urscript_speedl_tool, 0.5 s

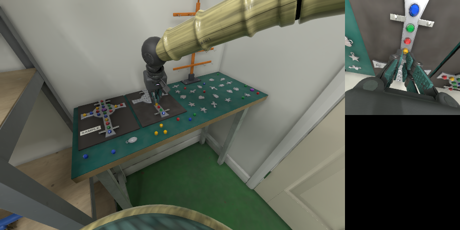R -81 330 517, -12 94 32, -93 1 -36, 11. Camera 369, 0 64 77, 100 0 0

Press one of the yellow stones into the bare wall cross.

speedl(in_tool([0.005, 0.000, 0.021, 0.00, 0.00, 0.00]), a=5)
rq_move(255)
